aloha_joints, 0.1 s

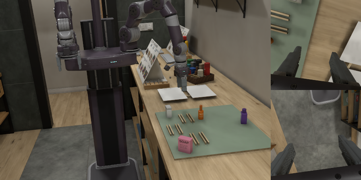R joints -5 -15 34 120 0 41 5, 307 -165 316, 0 0 -100, 0 100 0, 94. L joints 44 30 32 101 -4 15 52, 313 442 139, 1 4 -100, -100 -6 -2, 62. Torso joints 866. Base. Camera 1823 11 705, -93 10 -34, 13 99 -7
[0.775, 0.520, 0.558, 1.764, -0.067, 0.263, 0.916, 0.66, -0.091, -0.256, 0.587, 2.098, -0.002, 0.713, 0.093, 1.00, 0.866, 0.000, 0.000, 0.000]

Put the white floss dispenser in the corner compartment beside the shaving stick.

[0.619, 0.537, 0.546, 1.741, -0.038, 0.299, 1.017, 0.66, -0.090, -0.256, 0.587, 2.098, 0.000, 0.713, 0.090, 1.00, 0.866, 0.000, 0.000, 0.000]
